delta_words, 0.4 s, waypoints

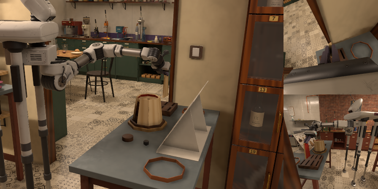R 167 347 1716, 40 63 66, 86 -1 -52, 9. Base. Camera 587, 1 27 96, 100 -3 0

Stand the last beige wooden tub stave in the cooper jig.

R left 72 up 37 near 41 tipnear 1 cw 25 tipright 1 close 9 B500500500
